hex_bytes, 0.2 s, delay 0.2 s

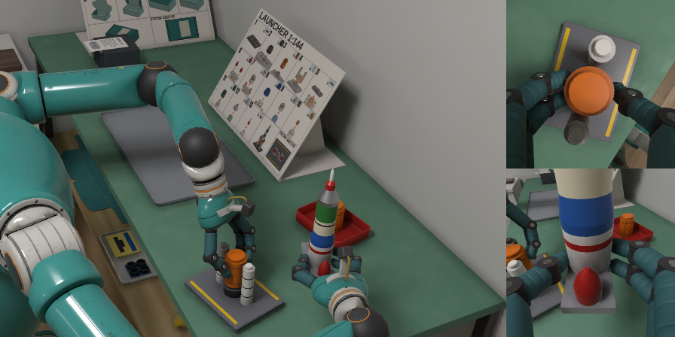R 170 812 947, -16 24 96, 99 0 17, 36, tips 0 -28 145, 12 26 147, -12 25 146. L 19 876 1002, 31 92 -22, -58 0 -81, 35, tips 0 26 145, 12 -26 146, -12 -26 146. Base. Camera 1742, 3 55 83, 100 -6 0

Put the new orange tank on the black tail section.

800800800800800800D508008008008008008008008008008008008008008008009D58008518028007C88028007C8801800800800
